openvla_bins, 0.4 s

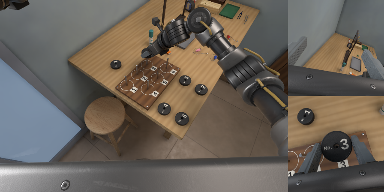R 19 -216 707, -49 6 87, 62 -67 40, 60. L -261 -310 358, 36 -76 54, 93 28 -24, 110. Camera 606, 0 -51 -86

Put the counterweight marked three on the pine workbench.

174 109 126 128 146 157 111 128 128 128 128 128 128 255
